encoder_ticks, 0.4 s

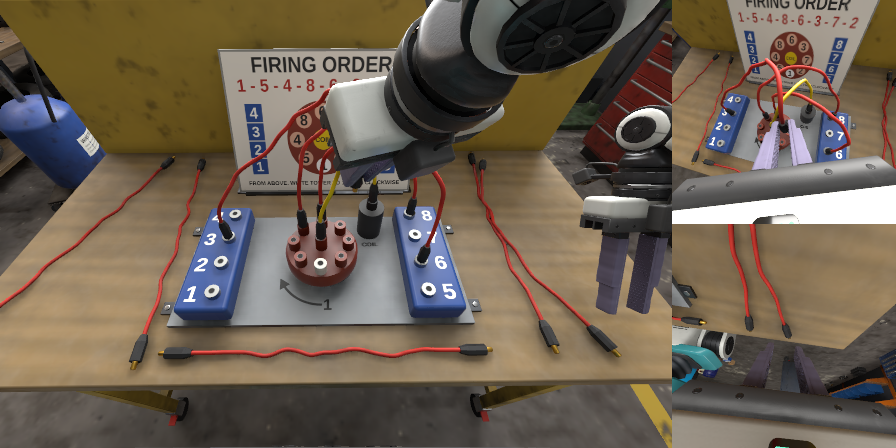R joints 104 60 -125 81 111 -109 15, 326 -446 83, -64 -1 -77, 2 -100 0, 38. L joints 138 -4 -107 100 105 -81 116, 423 -29 262, 52 21 -83, 36 -93 -1, 17. Torso joints 376. Base. Head 0 50. Camera 147 0 490, 64 0 -77, 0 -100 0
3237,2735,631,2968,3313,813,2221,38,3623,2000,826,3191,3247,1124,3372,17,376,0,0,2048,2048,2618

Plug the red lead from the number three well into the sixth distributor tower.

3238,2735,631,2968,3314,812,2221,38,3526,1982,721,3199,3131,1215,3423,0,375,0,0,2048,2047,2617
